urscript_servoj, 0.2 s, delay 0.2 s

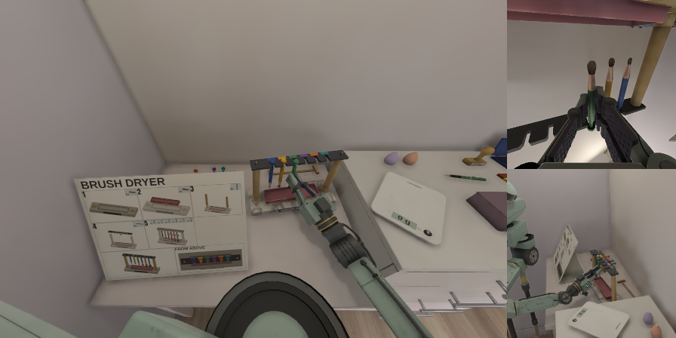R joints 107 77 -116 136 33 26 30, 631 -1 144, 67 70 24, -72 69 0, 10. Torso joints 611. Base. Camera 234 23 563, 68 20 -71, 28 -96 0
servoj([1.8700, 1.3500, -2.0311, 2.3652, 0.5703, 0.4457, 0.5196])
rq_move(233)
set_torso([0.611])
set_base([0.000, 0.000, 0.0000])

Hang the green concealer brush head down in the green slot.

servoj([1.8392, 1.3224, -2.0182, 2.3493, 0.5738, 0.4174, 0.5112])
rq_move(242)
set_base([0.000, 0.000, 0.0003])
